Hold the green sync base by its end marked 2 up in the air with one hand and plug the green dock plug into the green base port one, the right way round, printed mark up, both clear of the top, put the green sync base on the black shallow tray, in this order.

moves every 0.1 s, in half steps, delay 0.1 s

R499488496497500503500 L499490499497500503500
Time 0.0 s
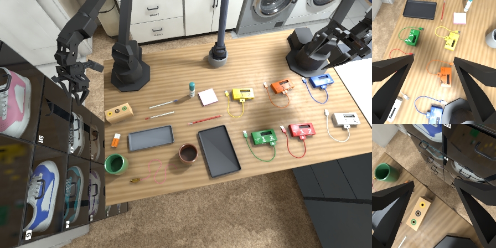C568 R387645331473580446420512558066 L609626357440576473463503593066

R498484489494500502500 L496492493
R501478477491500505500 L492496485499502501500
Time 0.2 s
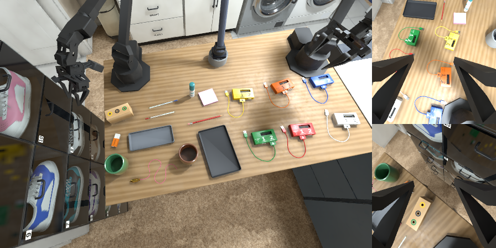C568 R387645331473580446420512558066 L609626357440576473463503593066

R503462455484498509500 L486502467497504500500
R506444428477496513500 L476506443499506499500
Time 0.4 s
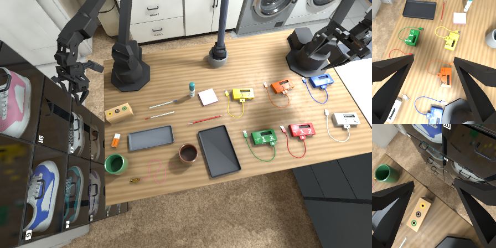C568 R387645329472578445420513559066 L609627355441576475464503593066

R510426403469494517500 L469512420497508500500
R518414385462492518500 L462520406499508499500
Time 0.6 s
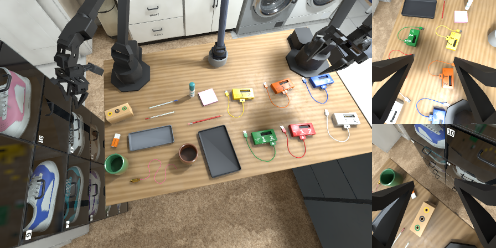C568 R388641323470574440419514558066 L607629350441577476466502594066

R527406374458488519500 L461532396499510499500
R537398370454486517500 L461542390497510497500
